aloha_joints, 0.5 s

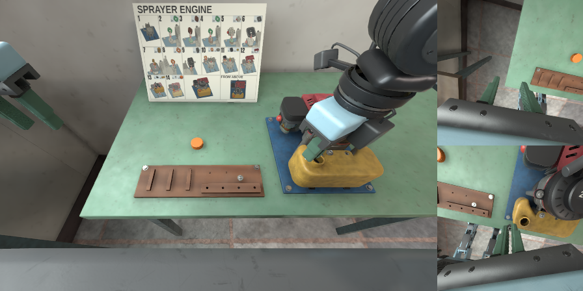R joints 144 48 -91 130 110 -92 55, 378 -178 141, 0 1 -100, 44 -90 -1, 7. L joints 146 66 -89 119 -70 106 -125, 413 320 187, 0 0 -100, 0 -100 0, 44. Torso joints 326. Base. Head 0 54. Camera 212 0 396, 58 0 -81, 0 -100 0
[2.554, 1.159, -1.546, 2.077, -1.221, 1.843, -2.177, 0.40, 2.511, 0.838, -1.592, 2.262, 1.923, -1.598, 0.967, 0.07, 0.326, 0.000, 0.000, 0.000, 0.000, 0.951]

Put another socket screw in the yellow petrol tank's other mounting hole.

[2.551, 1.159, -1.548, 2.077, -1.224, 1.841, -2.178, 0.40, 2.513, 1.101, -1.567, 2.153, 1.905, -1.760, 0.711, 0.04, 0.327, 0.000, 0.000, 0.000, 0.001, 0.950]
